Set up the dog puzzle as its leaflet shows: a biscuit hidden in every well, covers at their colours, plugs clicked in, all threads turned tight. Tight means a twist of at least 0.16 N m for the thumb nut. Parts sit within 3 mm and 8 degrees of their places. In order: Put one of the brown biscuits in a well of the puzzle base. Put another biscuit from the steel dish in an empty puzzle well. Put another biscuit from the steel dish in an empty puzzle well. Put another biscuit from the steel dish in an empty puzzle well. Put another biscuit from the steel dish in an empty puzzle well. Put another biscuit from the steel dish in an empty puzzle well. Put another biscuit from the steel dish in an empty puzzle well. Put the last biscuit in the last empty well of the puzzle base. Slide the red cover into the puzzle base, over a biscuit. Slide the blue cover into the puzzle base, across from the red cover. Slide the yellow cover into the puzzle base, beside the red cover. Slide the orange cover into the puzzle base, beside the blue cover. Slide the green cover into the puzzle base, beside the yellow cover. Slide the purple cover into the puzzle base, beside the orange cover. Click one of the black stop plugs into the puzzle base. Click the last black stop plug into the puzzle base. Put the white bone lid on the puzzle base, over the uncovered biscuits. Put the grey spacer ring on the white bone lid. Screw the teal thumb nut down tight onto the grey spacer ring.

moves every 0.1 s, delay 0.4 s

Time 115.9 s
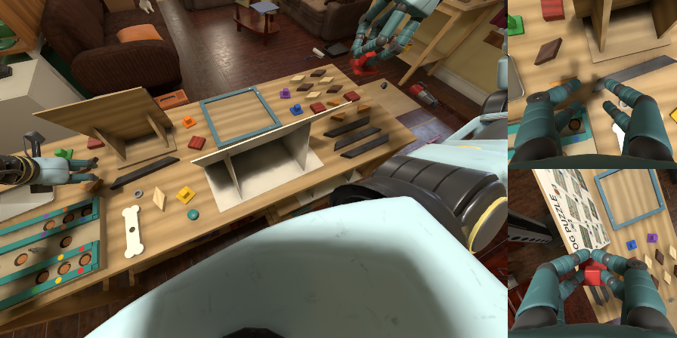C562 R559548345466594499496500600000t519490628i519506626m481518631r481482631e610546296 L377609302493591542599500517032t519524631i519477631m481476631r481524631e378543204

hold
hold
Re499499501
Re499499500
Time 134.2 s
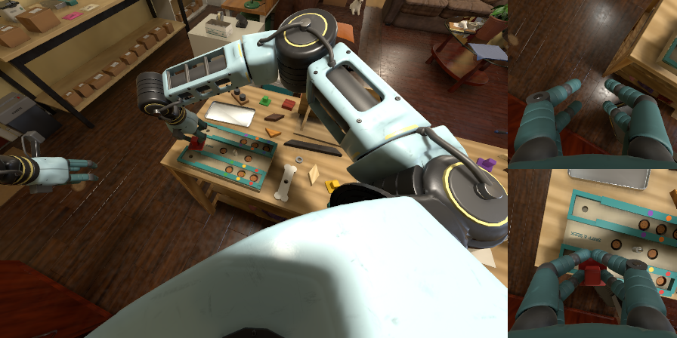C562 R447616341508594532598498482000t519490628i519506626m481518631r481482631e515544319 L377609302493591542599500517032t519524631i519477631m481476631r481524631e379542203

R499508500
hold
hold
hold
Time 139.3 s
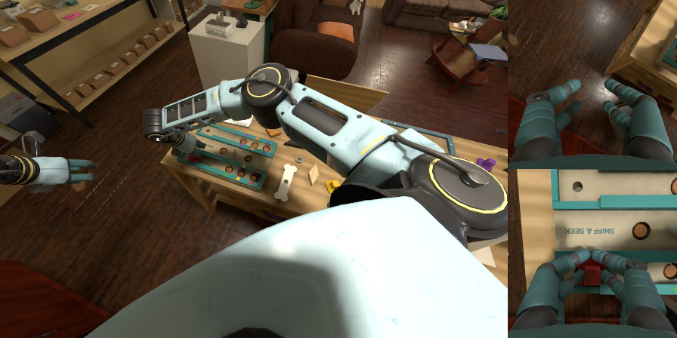C562 R446634340512594532594500466000t519490628i519506626m481518631r481482631e512553317 L377609302493590542599500517032t519524631i519477631m481476631r481524631e379542204

R565500475
R566500474e543485512
R565500475e543485509
R563500476e541490506
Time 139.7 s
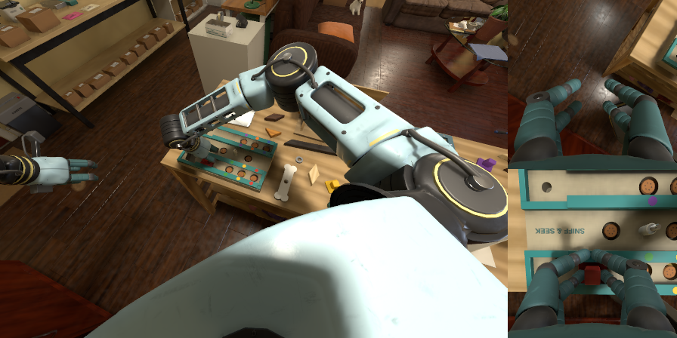C562 R462634334511594533594501466000t519490628i519506626m481518631r481482631e527548325 L377609302493591542599500517032t519524631i519477631m481476631r481524631e379542204

R555500478
R546500482
R536500486500500499500
R527500490
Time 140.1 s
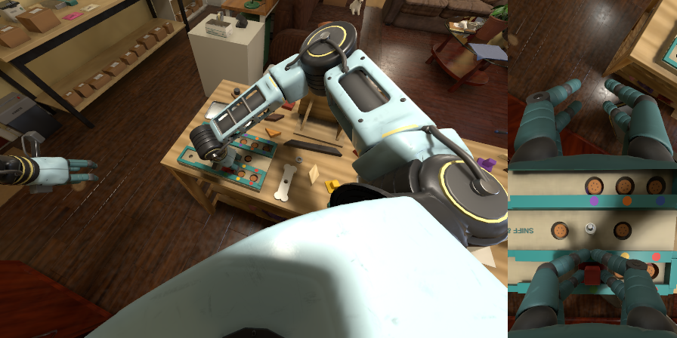C562 R483634326511594533594501466000t519490628i519506626m481518631r481482631e542543329 L377609302493590542599500517032t519524631i519477631m481476631r481524631e379542204

R519500492
R514500494
hold
hold
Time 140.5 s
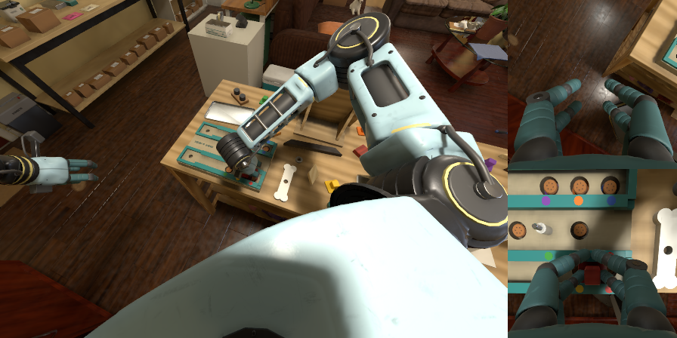C562 R498634321511594533594501466000t519490628i519506626m481518631r481482631e551542330 L377608302493590542599500517032t519524631i519477631m481476631r481524631e378542204

hold
hold
hold
hold
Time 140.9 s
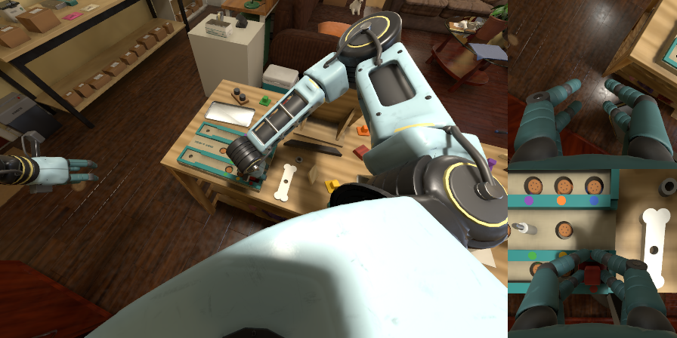C562 R502634319512594533594500466000t519490628i519506626m481518631r481482631e554542330 L377608302493591542599500517032t519524631i519477631m481476631r481524631e378542204

hold
hold
hold
hold
R500501500
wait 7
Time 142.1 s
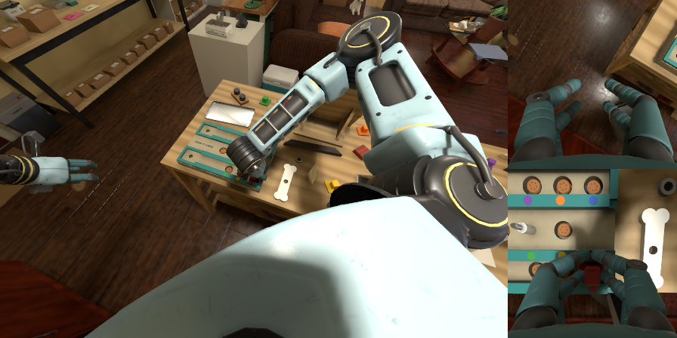C562 R502634319512594532594500466000t519490628i519506627m481518631r481482631e553542330 L377608302493590542599500517032t519524631i519477631m481476631r481524631e378542204

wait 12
Rt500498500i500503501m500490496r500510496
Rt500490502i500512503m500500499r500500499
Rt500482503i500522504m500510500r500489500
Rt500481503i500523504m500514501r500486501
Rt500488501i500516502m500513501r500487501
Rr500493500
Rm500509501
Rm500510501
Rm500511501
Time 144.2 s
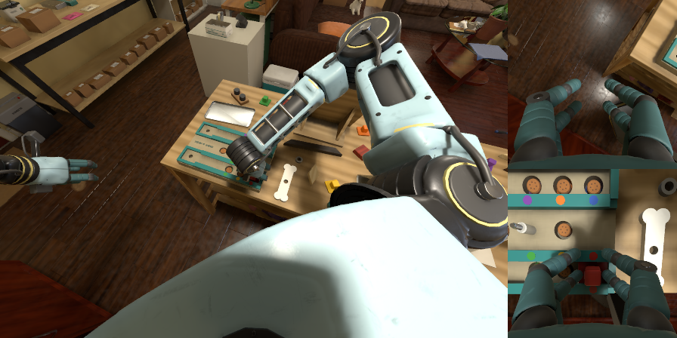C562 R501634319512594532594500466040t519471631i519527631m481525631r481472631e553542330 L377608302493591542599500517032t519524631i519477631m481476631r481524631e379542204

R503500499m500512501
Rm500513500
Rm500514500
R503495499m500510500
R502486499
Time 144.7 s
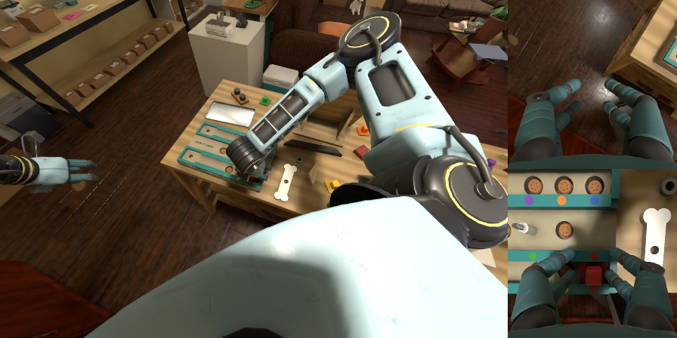C562 R501634319512594533594500466047t519468631i519532631m481527631r481468631e554542330 L377609302493591542599500517032t519524631i519477631m481476631r481524631e379542204

R504472504m500496500
R510459511m500493500
R518450520m500493500e541472490
R527447529e552474484
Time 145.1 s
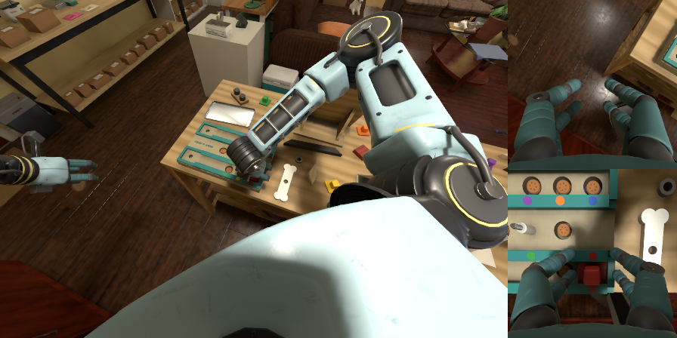C562 R502633319512594532594500466047t519468631i519532631m481540631r481468631e554541330 L377608302493591542599500517032t519524631i519477631m481476631r481524631e378542204

R533447536
R536448540
R537448541e556504474
R537448542
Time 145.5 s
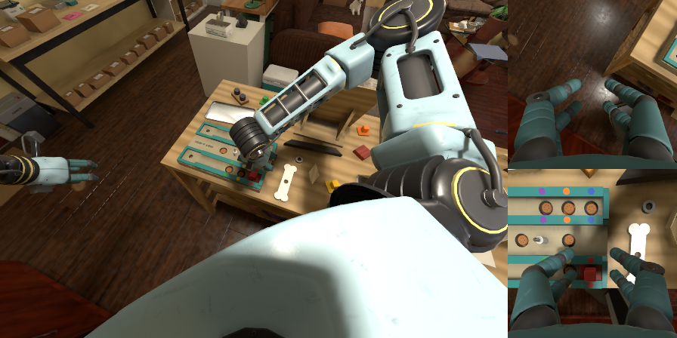C562 R506618325511594533594500466047t519468631i519532631m481533631r481468631e567533327 L377609302493591542599500517032t519524631i519477631m481476631r481524631e379542204

R537449541
R537449541
R535452538
R531457534
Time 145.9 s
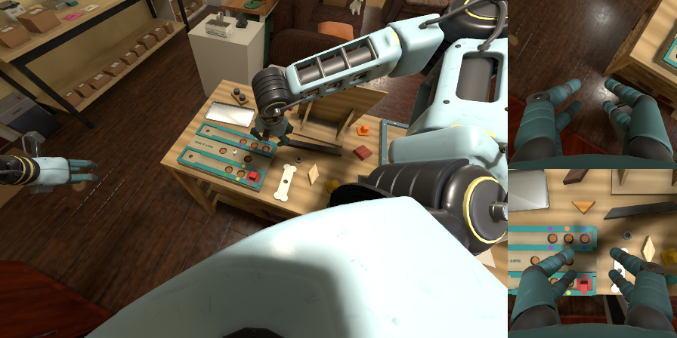C562 R518601339511594532594501466047t519468631i519532631m481533631r481468631e587532318 L377609302493590542599500517032t519524631i519477631m481476631r481524631e378542204

R525465528
R519474521
R513483513
R507490507
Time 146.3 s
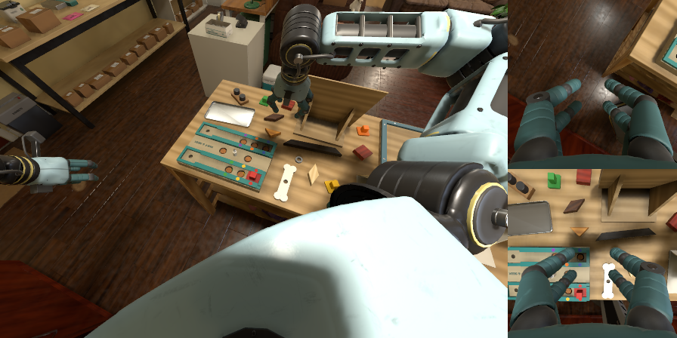C562 R529585352511594532594501466047t519468631i519532631m481533631r481468631e596534311 L377609302493590542599500517032t519524631i519477631m481476631r481524631e378542204

hold
hold
hold
hold
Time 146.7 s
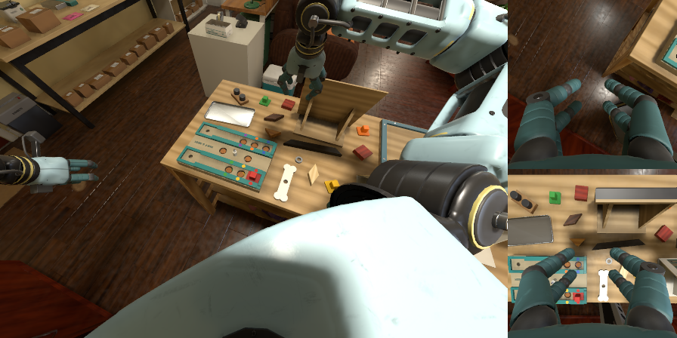C562 R534578358511594532594500466047t519468631i519532631m481533631r481468631e598534310 L377609302493591542599500517032t519524631i519477631m481476631r481524631e378542204

B498498496
B491494483
B482488465
B475482449
B470479440
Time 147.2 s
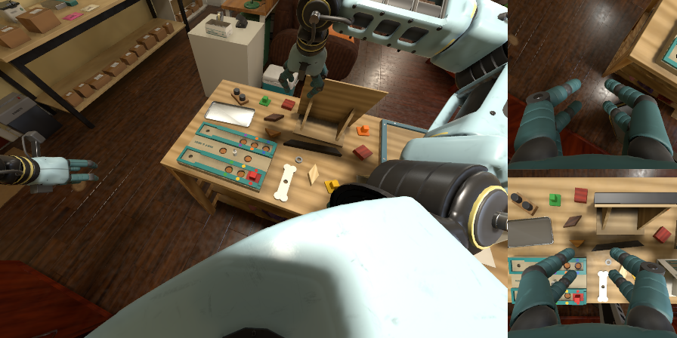C562 R534577358512594532594500466047t519468631i519532631m481533631r481468631e598534309 L377609302493591542599500517032t519524631i519477631m481476631r481524631e379542204

B467478437
R501500499 B469479441
B475483451
B483488466
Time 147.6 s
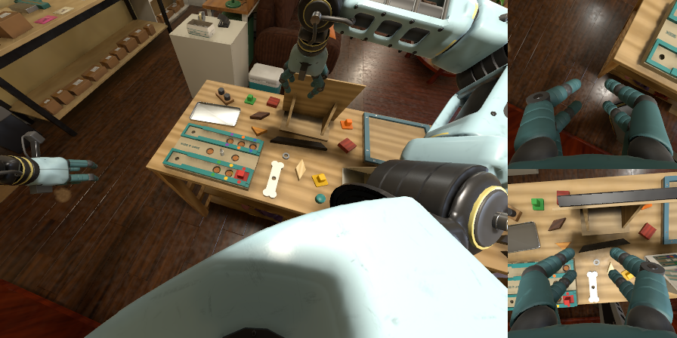C562 R535577357512594532594500466047t519468631i519532631m481533631r481468631e604535306 L378609302493590542599500517032t519524631i519477631m481476631r481524631e381542205

B492494484
B497494495
B495487494
B490475488
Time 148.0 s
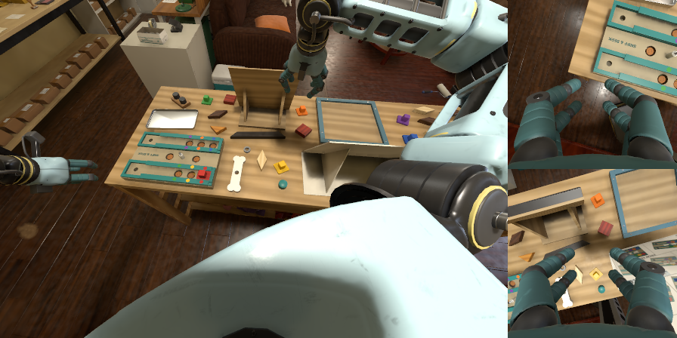C562 R533577358511594532594501466047t519468631i519532631m481533631r481468631e597534309 L376608302492590542599501517032t519524631i519477631m481476631r481524631e377542205

B486464483
B482455479
B478448475
B476443473
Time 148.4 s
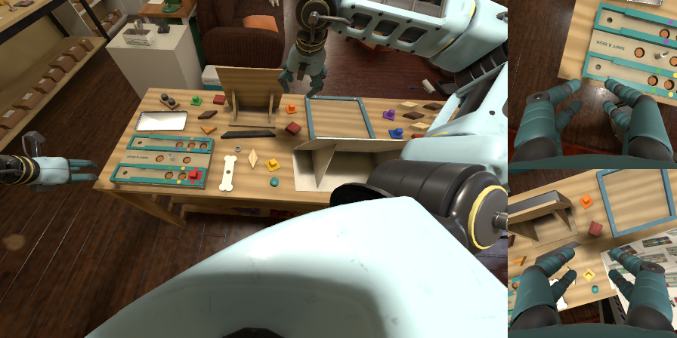C562 R535577358513594532594499466047t519468631i519532631m481533631r481468631e603534309 L378610302494591542599499517032t519524631i519477631m481476631r481524631e383542205

B475440472
B474440471
B475442471
B477445473
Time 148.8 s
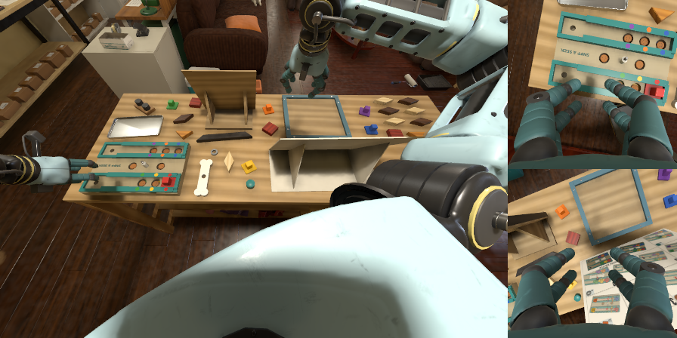C562 R535577358512594532594500466047t519468631i519532631m481533631r481468631e602535309 L377608302493590542599500517032t519524631i519477631m481476631r481524631e381542205

B479450476
B482458480
B487468484
B491478490
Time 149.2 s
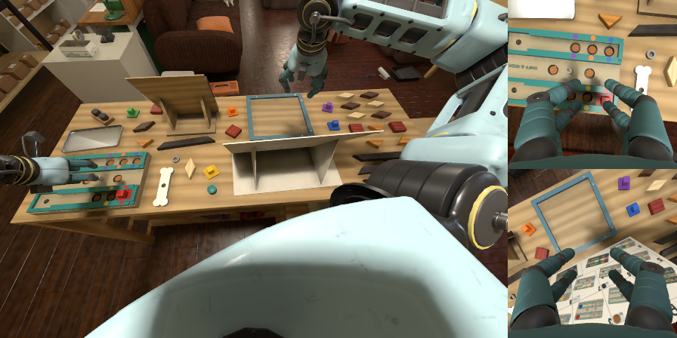C562 R534577358512594532594500466047t519468631i519532631m481533631r481468631e601534309 L377608302493591542599500517032t519524631i519477631m481476631r481524631e381542205

B496489495
hold
hold
hold
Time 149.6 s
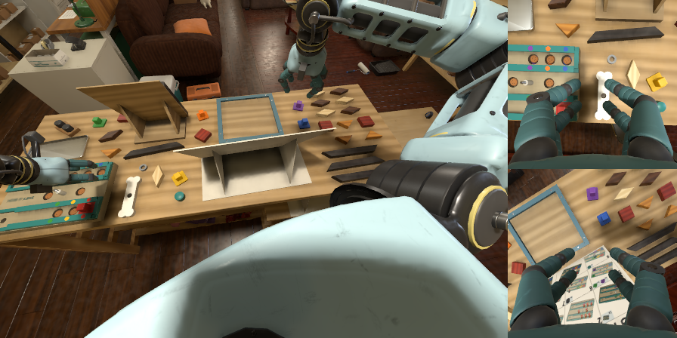C562 R533577358511594532594500466047t519468631i519532631m481533631r481468631e596534310 L376608302492591542599501517032t519524631i519477631m481476631r481524631e377542204

hold
hold
hold
hold
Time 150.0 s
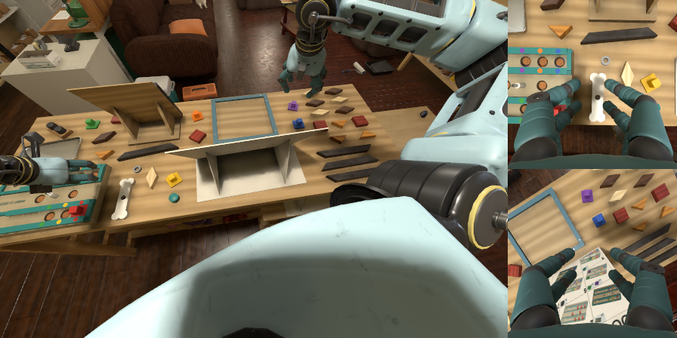C562 R534577358512594532594500466047t519468631i519532631m481533631r481468631e598534310 L377609302493591542599500517032t519524631i519477631m481476631r481524631e379542204

hold
hold
hold
hold
